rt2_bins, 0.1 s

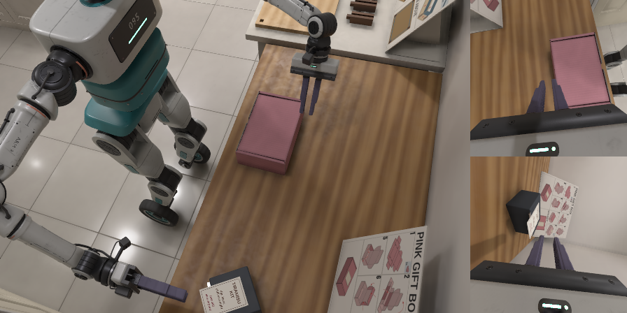R 497 -557 144, 99 10 -12, 12 5 99, 26. L 617 79 148, 3 -42 -91, -100 -7 0, 18. Base. Camera 779 -613 1133, -27 41 -87, 92 39 -10

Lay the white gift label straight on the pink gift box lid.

0 127 124 125 128 128 129 204 128 128 128 128 128 128 219 128 128 128
